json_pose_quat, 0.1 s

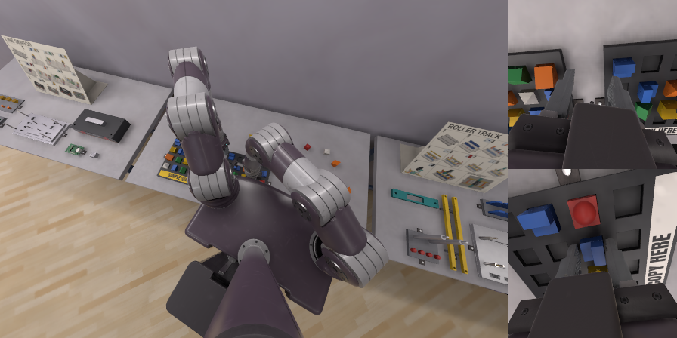R 227 162 31, 1 0 -100, -98 -20 -1, 37. L 286 379 72, 1 0 -100, -6 -100 0, 48. Base. Camera -9 30 885, 32 17 -93, 47 -88 0
{"right": {"position": [0.227, 0.162, 0.031], "rotation": [0.003, -0.776, 0.631, -0.001], "gripper": 0.037}, "left": {"position": [0.286, 0.379, 0.072], "rotation": [0.000, -1.000, 0.029, -0.004], "gripper": 0.048}, "base": [0.000, 0.000, 0.000]}

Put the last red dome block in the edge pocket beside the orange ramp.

{"right": {"position": [0.226, 0.162, 0.033], "gripper": 0.044}, "left": {"position": [0.287, 0.379, 0.072]}}
